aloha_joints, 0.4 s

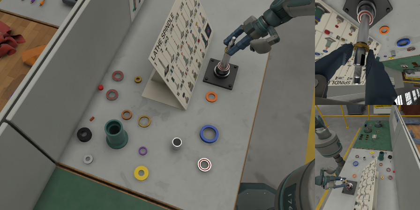R joints 80 64 72 48 61 -119, 301 -610 198, 62 21 -75, -19 97 12, 38. Torso joints 344. Base. Camera 589 121 1116, 1 -46 -89, -100 -2 1
[1.397, 1.118, 1.265, 0.835, 1.071, -2.083, 0.42, 0.344, 0.000, 0.000, 0.000]

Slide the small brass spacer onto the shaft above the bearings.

[1.396, 1.206, 1.221, 0.854, 1.042, -2.119, 0.35, 0.344, 0.000, 0.000, 0.000]
